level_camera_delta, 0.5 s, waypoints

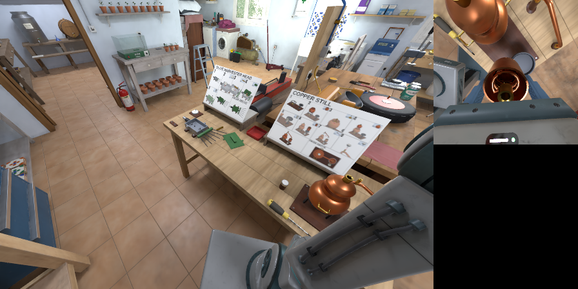R 541 446 146, -1 100 0, 99 1 15, 79. Base. Camera 690, 0 70 71, 100 0 0

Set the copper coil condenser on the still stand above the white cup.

R558558497500485499490 B500500500
